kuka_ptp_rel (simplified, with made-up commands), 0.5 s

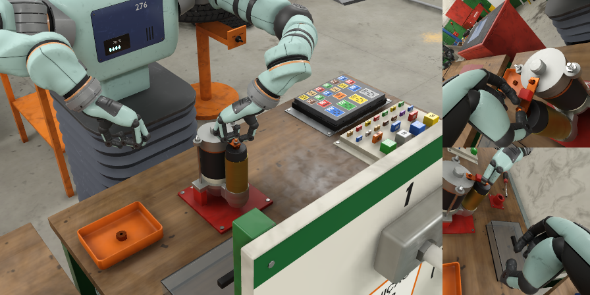R joints 117 90 -107 123 112 -47 26, 446 -219 252, 0 0 -100, 76 65 0, 6, tips 14 26 91, 15 52 91, 5 37 62. L joints 81 29 -54 69 142 -105 -34, 488 -4 186, 0 0 -100, 54 84 0, 5, tips 15 -26 90, 17 -51 91, 5 -36 56. Torso joints 278. Base. Camera 1133 -520 795, -64 48 -60, 62 79 -3

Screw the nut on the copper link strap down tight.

R: PTP_REL {A1 -0.07, A2 0.01, A3 0.00, A4 -0.09, A5 0.08, A6 0.05, A7 -0.18}
R: GRIP(6.2)
L: PTP_REL {A1 -3.23, A2 11.50, A3 -3.42, A4 22.88, A5 -28.93, A6 29.17, A7 37.70}
L: GRIP(5.4)
L: SET_index({index_x -1.1, index_y -0.8, index_z 0.7})
L: SET_middle({middle_x 0.0, middle_y 0.0, middle_z 3.9})
